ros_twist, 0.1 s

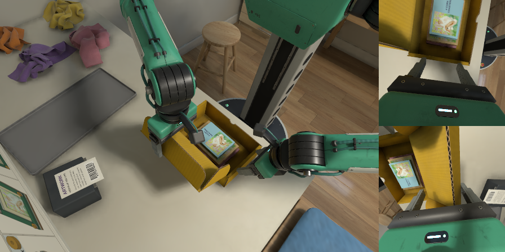R 636 55 175, 0 1 -100, 100 -1 0, 92. L 481 224 83, -1 -43 -90, -100 2 0, 80. Base. Camera 842 288 710, -42 -37 -83, -71 70 5

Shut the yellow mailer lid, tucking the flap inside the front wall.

right_twist: {linear: {x: -0.139, y: 0.001, z: 0.094}, angular: {x: 0.02, y: 0.14, z: 0.00}}
right_gripper: {position: 0.092}
left_twist: {linear: {x: 0.000, y: 0.000, z: 0.000}, angular: {x: 0.00, y: 0.00, z: 0.00}}
left_gripper: {position: 0.080}
cmd_vel: {linear: {x: 0.000, y: 0.000}, angular: {z: 0.00}}
